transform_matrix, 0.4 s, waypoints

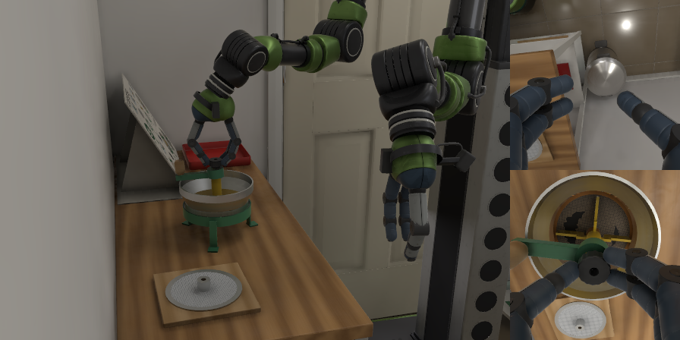R 584 103 178, -2 -1 -100, -100 1 2, 21, tips 0 -22 145, 12 16 146, -12 17 146. L 388 610 208, 0 0 -100, 17 98 0, 39, tips 0 29 146, 12 -28 147, -12 -27 147. Base. Camera 737 1267 569, -19 -92 -34, -98 20 -1
right matrix: -0.010 -1.000 -0.015 0.584 -1.000 0.010 -0.008 0.103 0.008 0.015 -1.000 0.178; gripper: 0.021; thumb: 0.000 -0.022 0.145; index: 0.012 0.016 0.146; middle: -0.012 0.017 0.146
left matrix: -0.985 0.174 0.004 0.388 0.174 0.985 0.000 0.610 -0.004 0.000 -1.000 0.208; gripper: 0.039; thumb: 0.000 0.029 0.146; index: 0.012 -0.028 0.147; middle: -0.012 -0.027 0.147
base: 0.000 0.000 0.000

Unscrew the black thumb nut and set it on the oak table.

right matrix: 0.205 -0.979 -0.005 0.584 -0.979 -0.205 -0.001 0.103 0.000 0.005 -1.000 0.179; gripper: 0.025; thumb: 0.000 -0.024 0.145; index: 0.012 0.018 0.146; middle: -0.012 0.020 0.146
left matrix: -0.985 0.174 0.003 0.387 0.174 0.985 -0.001 0.610 -0.003 0.000 -1.000 0.208; gripper: 0.040; middle: -0.012 -0.028 0.147
